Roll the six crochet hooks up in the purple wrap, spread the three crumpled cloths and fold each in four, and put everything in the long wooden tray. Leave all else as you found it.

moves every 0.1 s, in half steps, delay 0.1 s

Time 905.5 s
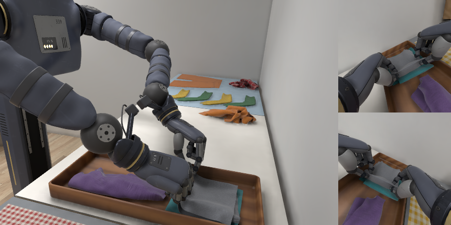C520 R507589362522593528596484477000t517541623i517556625m507545562r490542556l478542551e410501347 L514589384501593463409516538000t515460623i516444624m507455563r490457556l478458551e489529490

L498502501
hold
hold
R496504502 L496504502
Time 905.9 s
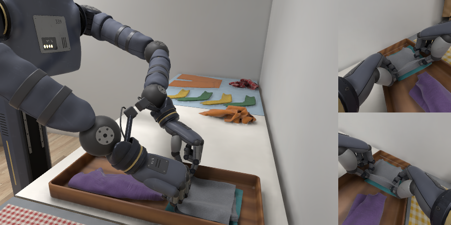C520 R507589362522593528596484477000t517541623i517556625m507545562r490542556l478542551e409501347 L514590384501593463409516538000t515460623i516444624m507455563r490457556l478458551e489529490

R495508502 L493508503
R492510501 L493510503
R492508501t500512496 L492508501
R492504501i501487495 L493506503t501489496i502511496
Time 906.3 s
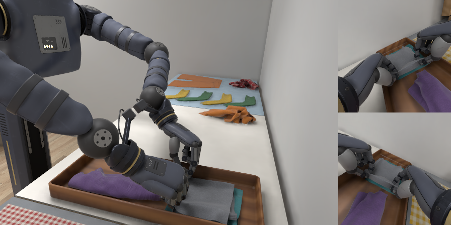C520 R505591362522593528596484477000t517541623i517556625m507545562r490542556l478542551e407505346 L512592385501593463409516538000t515460623i516444624m507455563r490457556l478458551e489530491

R492502501t499511496i501488495 L493502503t501490496
R493500503t500507498i501491497m500500502r500500502l500499501 L495500502t501494498i501507498m500500502r500501502l500501501
R493500503t499497500i500500499m500499507r500498506l501499503 L493500503t500503500i500499500m500500504r500502506l500501503
R492500501t499490501i499506501l501498507 L493500503t500509501i499493501m500502508l501502506e503494503
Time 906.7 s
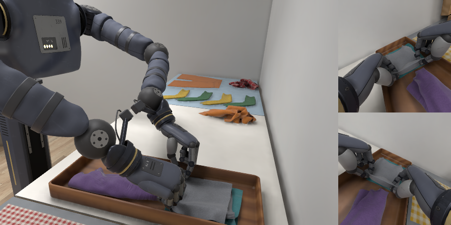C520 R504591363522593528596484477000t516539623i516557624m507544566r490541559l478541553e404507345 L510592386501593463409516538000t515461623i516444624m507455566r490459559l478459553e489531491

R494500501m500499509r500498508l501499505 L495500502t500509501m499501509
R495498502t499488501i499510501l500499503 L495498502t500511501i499490501r500500502
R495498502t500495500i500505500m500499504r500500503l500500502 L493498503t500505500i499495500m500500502r500500502l500500502
R493492503t500495500i500505500m499500502r500500501 L495492502t500505500i500496500m500500502r500500502l500500502
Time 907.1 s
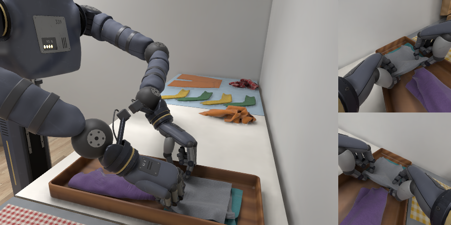C520 R502591363522593528596484477011t515528624i515566625m507543574r490540566l478539557e402508344 L509591386501593463409516538011t515472624i515434625m506457573r490459563l479460557e490530492

R495484502t500497500l500500502 L496484502t500503500i500497500m500500501r500500502
R496478502 L496476502r500500502
R495474502t500497500i500503500 L495472502t500503500i500497500r500500502l500500501
R495466502 L496468502
